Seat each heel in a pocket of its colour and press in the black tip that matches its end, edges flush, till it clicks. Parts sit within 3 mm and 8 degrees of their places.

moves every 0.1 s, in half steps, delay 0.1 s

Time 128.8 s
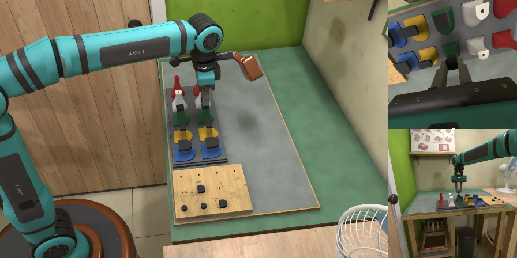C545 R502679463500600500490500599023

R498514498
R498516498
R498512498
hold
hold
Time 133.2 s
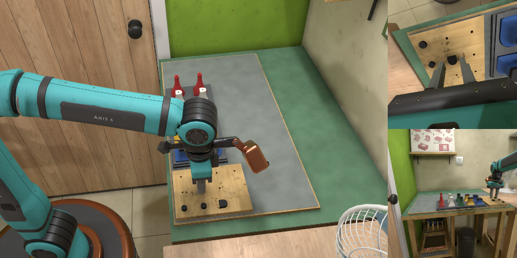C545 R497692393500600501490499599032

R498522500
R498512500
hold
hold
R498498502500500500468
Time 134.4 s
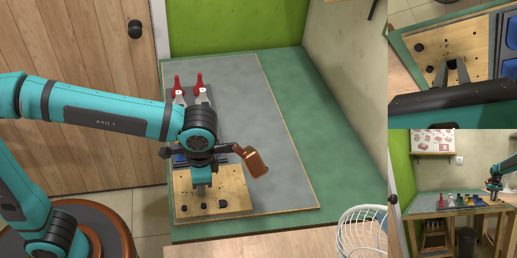C545 R497696393500600501490499599020

R495434520
R490438543
R484450577
R478460601500500500500
R475468617
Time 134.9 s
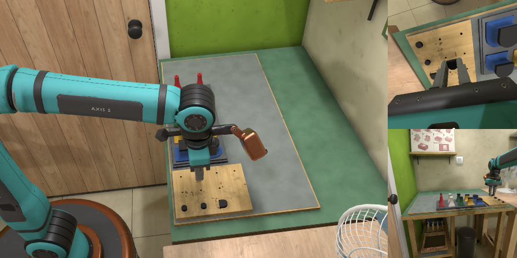C545 R495684402500600500490500599020

R473472619
R473476621
R473478621
R473478623
R475480623
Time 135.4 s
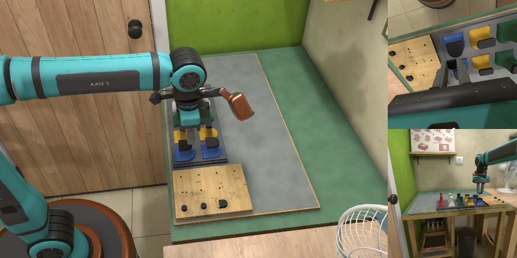C545 R490678429500600499490501599020

R475480623
R473482621
R473484621
R473486621
R475492619
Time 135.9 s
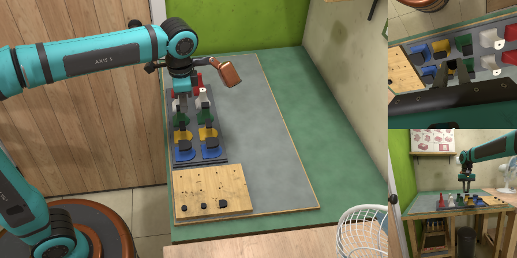C545 R484674457500600500490500599020

R476496613
R481508589
R486516561
R492514530
hold
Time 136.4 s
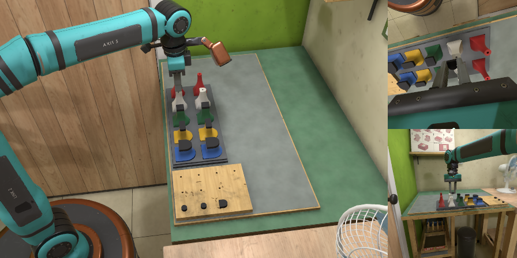C545 R481675477500600500490500599020

R498500500
hold
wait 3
R500498498
hold
hold
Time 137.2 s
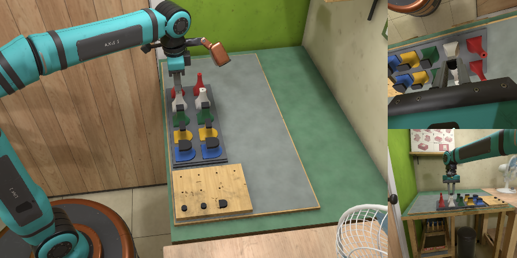C545 R480676478500600500490500599020

hold
R496502498
R496506496
R496514496
R498516498
hold
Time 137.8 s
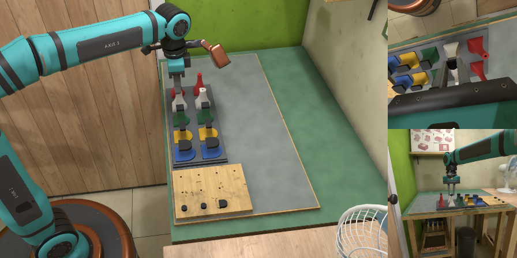C545 R480678478500600500490500599020

hold
hold
R498510498
R498518498
R498522498
R498522500
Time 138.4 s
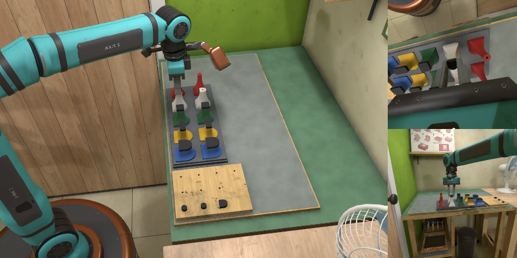C545 R480680478500600501490499599020

hold
R498514500
hold
hold
R500506498
R498500498500500500512
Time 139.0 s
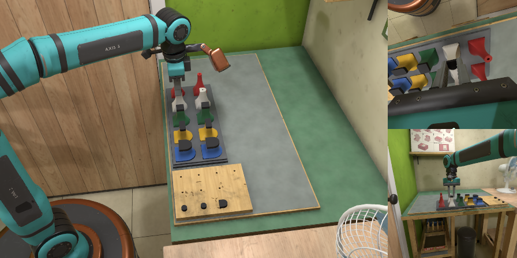C545 R480681478500600501490499599020

R498498498
hold
hold
R498496500
hold
hold
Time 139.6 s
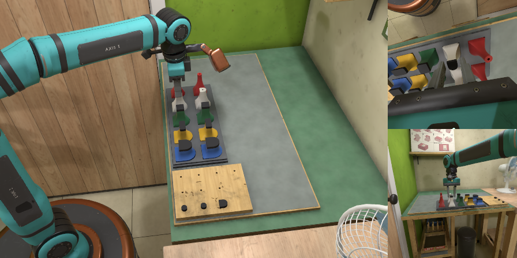C545 R480681478500600500490500599032

hold
R500470492
R505446478
R515438445
R525454409
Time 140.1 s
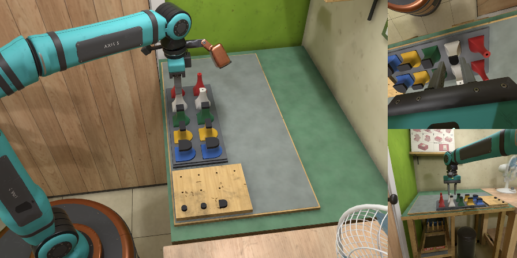C545 R481675476500600501490499599032

R535476384
R539494372
R540508368
R540516368
R539520370
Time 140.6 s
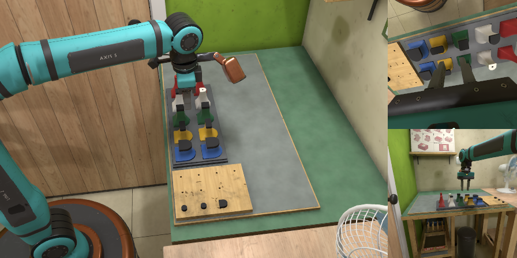C545 R490673447500600501490499599032

R539522370
R539524370
R539526370
R539528370
R539528370
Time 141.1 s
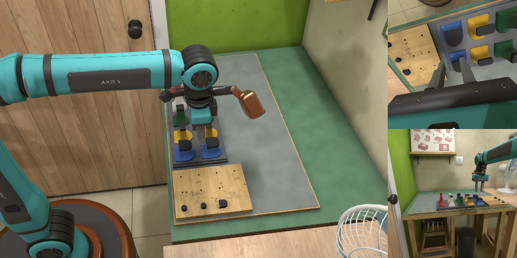C545 R498678421500600502490498599032

R539530372
R537532372
R537534376
R537536382
R529538408
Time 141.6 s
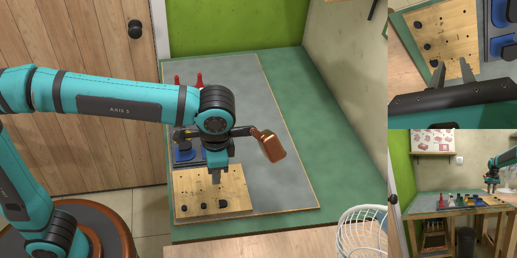C545 R507685392500600502490498599032

R520538435
R508526466
hold
hold
hold
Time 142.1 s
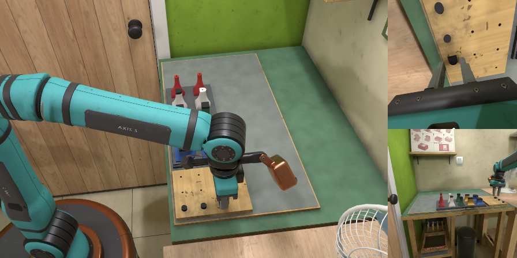C545 R511691381500600501490499599032

hold
hold
hold
R498498504
hold
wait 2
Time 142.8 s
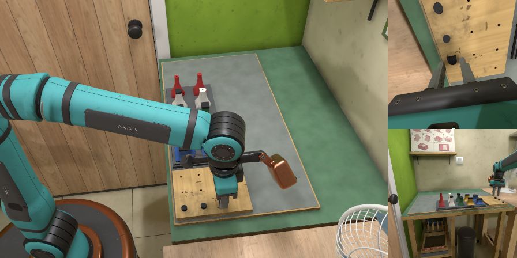C545 R511691382500600501490499599032

R498510500
R498520500
R498526500
R498522500
hold
R498504500
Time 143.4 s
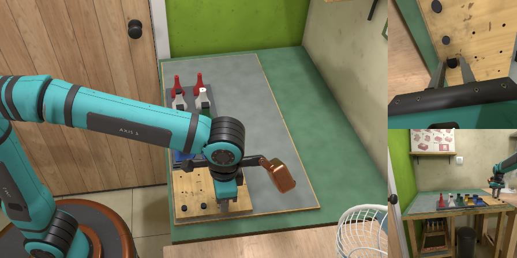C545 R511695381500600501490499599032

hold
R498498502500500500468
hold
hold
R498498500
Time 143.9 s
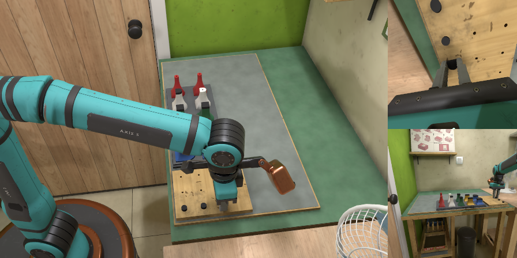C545 R511696382500600501490499599020

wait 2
R498472500
R498448504
R495434522
R491440546
R489452580
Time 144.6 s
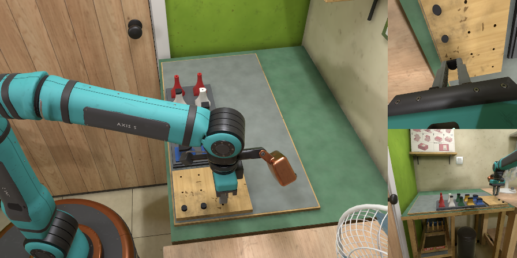C545 R510687385500600500490500599020

R488464605
R485472619
R485474623
R483476625
R483478625
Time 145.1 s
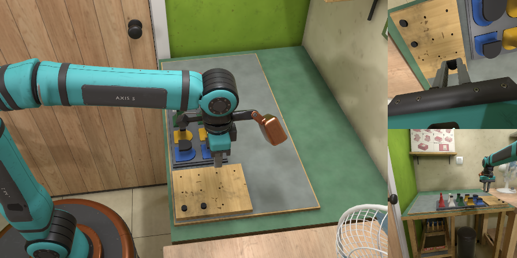C545 R508680410500600500490500599020

R483480625
R483480625502498500500
R485482625
R485482625
R485484625
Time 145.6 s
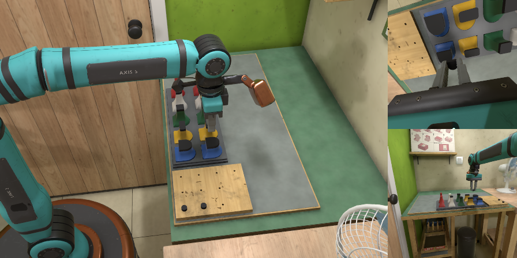C545 R504676438500600500489500599020

R485484625
R483486625
R483490625
R483494621
R485500615
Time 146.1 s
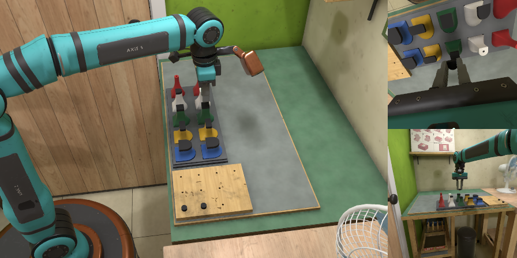C545 R501673467500600500489500599020

R489508592502498500500
R492516564
R496514532
hold
hold
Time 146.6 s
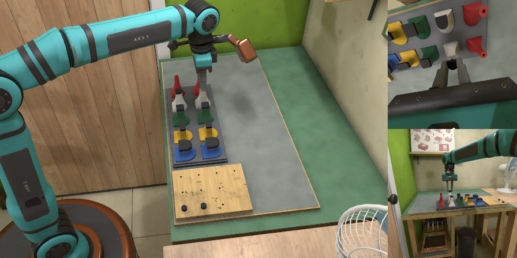C545 R500676481500600500488500599020

hold
hold
hold
R498498496
R498498494
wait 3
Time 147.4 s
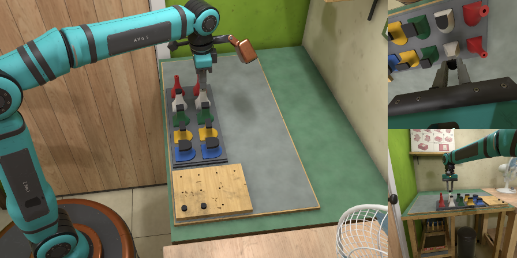C545 R500676480500600500488500599020

R498502498
R496506498
R496512498
R496514498
R498512498
hold
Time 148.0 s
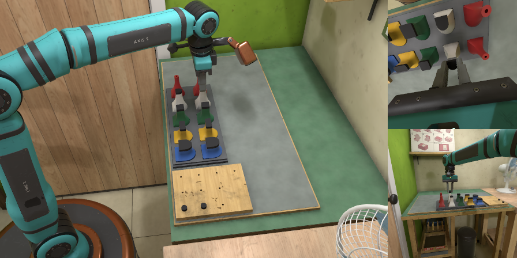C545 R500678480500600500488500599020

hold
hold
hold
R498506498
R498514498
R498518498
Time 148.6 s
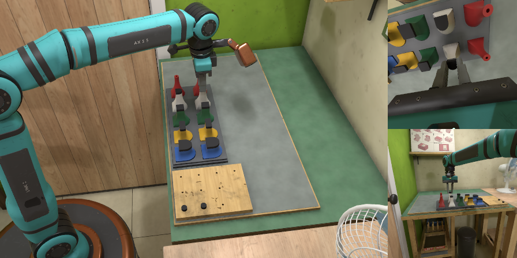C545 R500679480500600501488499599020

R498522498
hold
hold
hold
R500506500
R498500498498500500512
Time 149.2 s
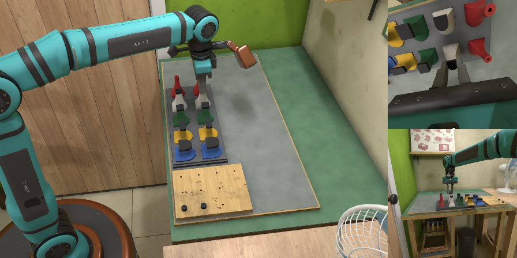C545 R500681480500600501488499599020

R498498498
R498496498500500500500
hold
hold
hold
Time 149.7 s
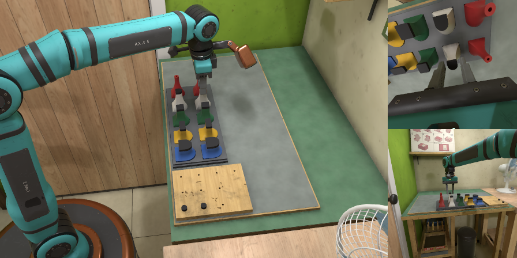C545 R500681480500600500488500599032

R498470492
R497446480500500500495
R497438444
R497452408
R497476378
R498494368
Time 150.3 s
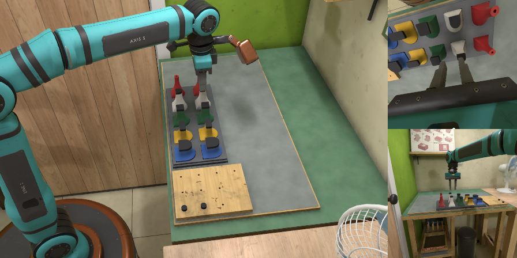C545 R500671469500600500488500599027

R498508364
R498514364
R498520364
R498522364498502500500
R498524366
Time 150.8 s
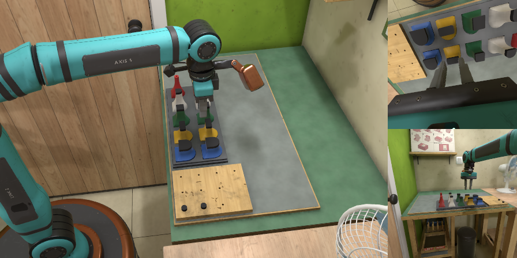C545 R499674439500600501488499599027

R498526366
R496528366
R498528366
R498530366
R498532368
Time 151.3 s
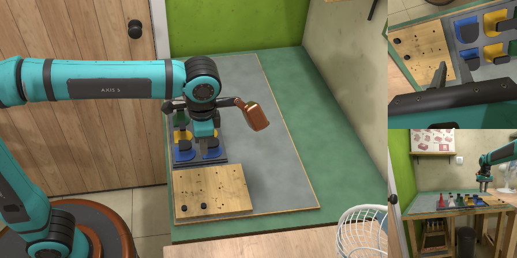C545 R499680409500600501489499599027

R497534370
R499536378
R499538404
R498538436
R498524468
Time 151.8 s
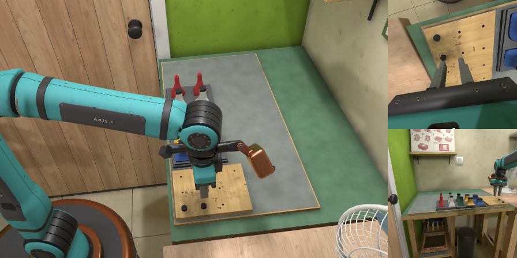C545 R499689383500600501489499599027

R499510488
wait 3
R498498500
hold
R498498502
hold
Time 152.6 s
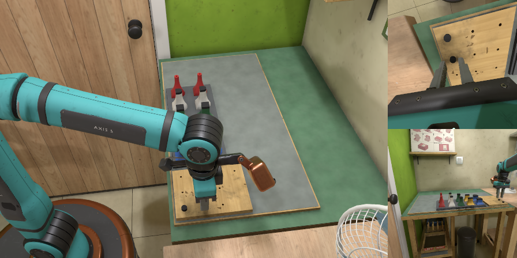C545 R499691380500600500489500599027

hold
hold
R496510500
R496522500
R498528500
R498522502
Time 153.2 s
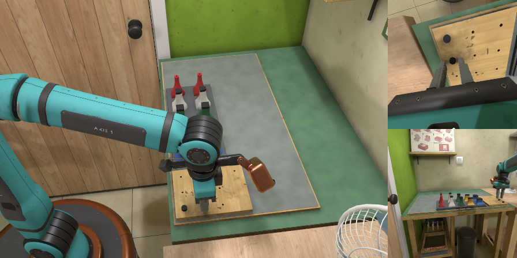C545 R498694380500600500489500599027

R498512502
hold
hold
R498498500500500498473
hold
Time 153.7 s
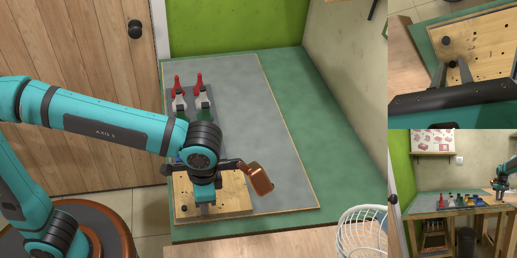C545 R498696380500600500489500599027

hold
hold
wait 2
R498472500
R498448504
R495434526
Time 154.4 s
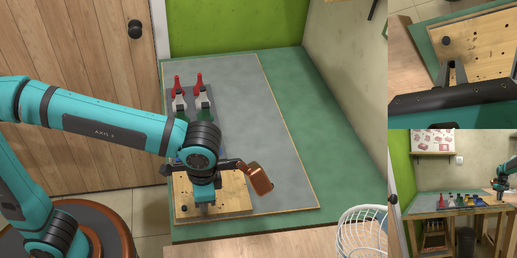C545 R498695380500600500489500599013

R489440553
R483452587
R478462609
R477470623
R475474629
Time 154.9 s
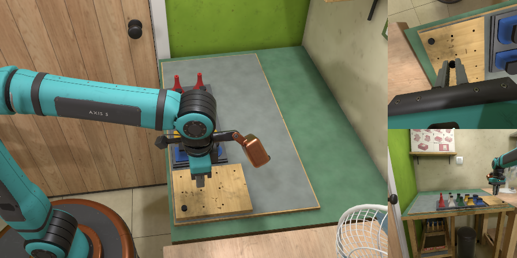C545 R496683396501600499489501599013

R475476629
R475476629
R475478629
R475478631
R475478631
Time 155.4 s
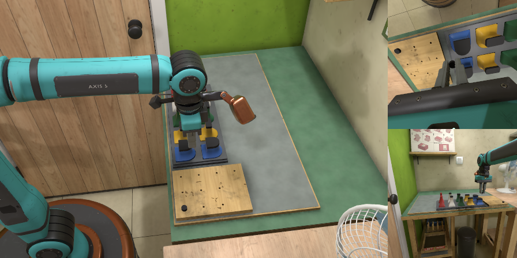C545 R491678425501600499489501599013

R475480629
R475480629
R475482629
R477482631
R477484631
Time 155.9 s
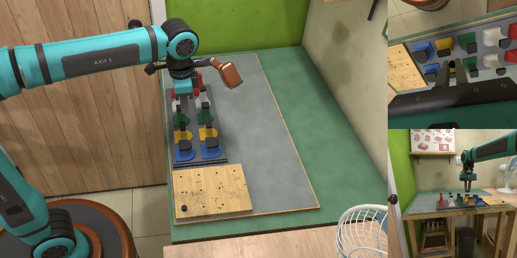C545 R486673451501600499489501599013

R477484631
R475488629
R475492627
R477498621
R480508597502500502500
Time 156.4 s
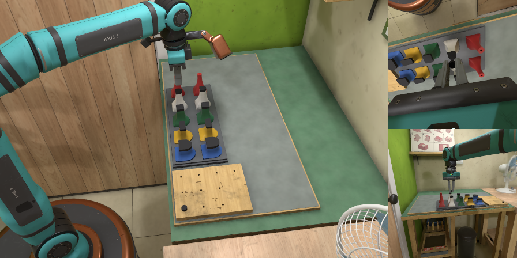C545 R480671484501600499489501599013

R486514567
R492512534
R497506512
hold
hold
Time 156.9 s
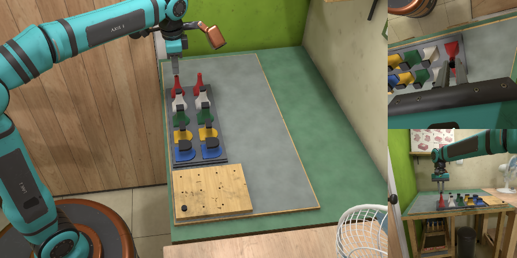C545 R478673495500600500489500599013

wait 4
R498496496
hold
hold
hold
R498502498
R498508500
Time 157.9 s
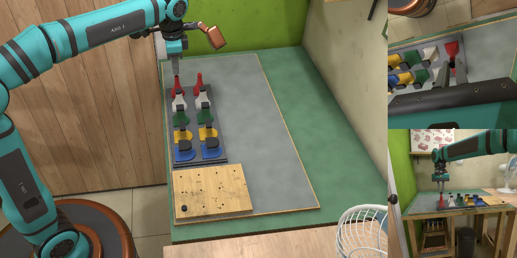C545 R478673495500600500489500599013

R498514500
R498516498
hold
R498504496
R498502498
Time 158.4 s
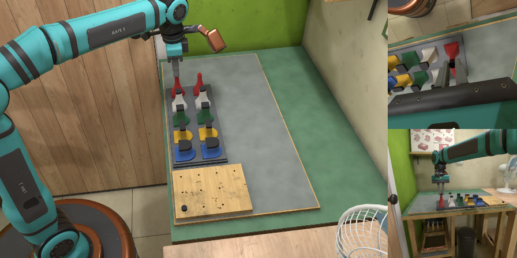C545 R478676495500600500489500599013

hold
hold
R498506498
R498514498
R498518498
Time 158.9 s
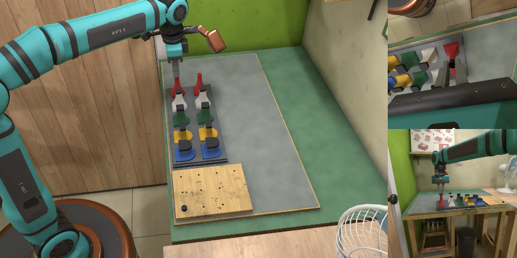C545 R478677495500600500489500599013

R498522498
hold
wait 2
R498506498
R498500498500500500512
R498498498
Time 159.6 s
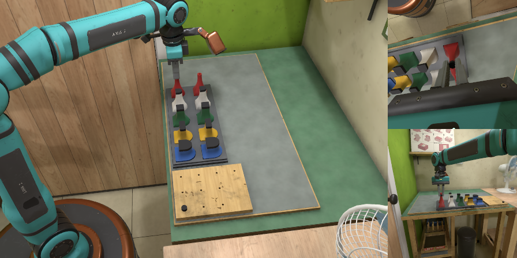C545 R478678495500600500489500599013

hold
hold
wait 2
R498472492
R499450480
R501440448
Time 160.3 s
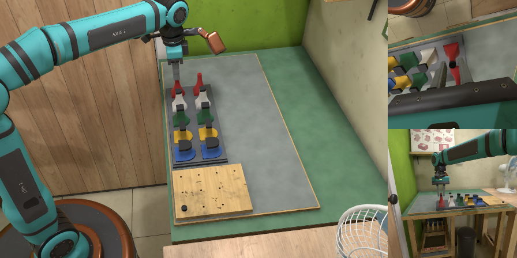C545 R478676495500600500489500599025

R503452414
R506472386
R507490374
R507504372
R507510370
